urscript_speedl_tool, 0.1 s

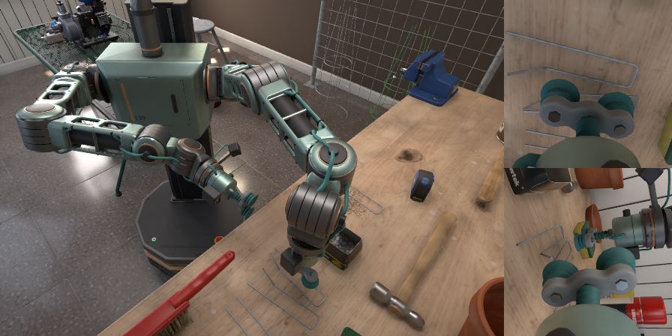R -3 503 407, 76 20 -61, 16 -98 -13, 40. L 92 554 292, 0 100 1, 65 0 -76, 40. Camera 614, 0 69 72, 100 0 0

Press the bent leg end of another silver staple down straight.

speedl(in_tool([0.000, 0.000, 0.000, 0.00, 0.00, 0.00]), a=5) # right
rq_move(0) # right
speedl(in_tool([0.000, 0.000, 0.000, 0.00, 0.00, 0.00]), a=5) # left
rq_move(0) # left
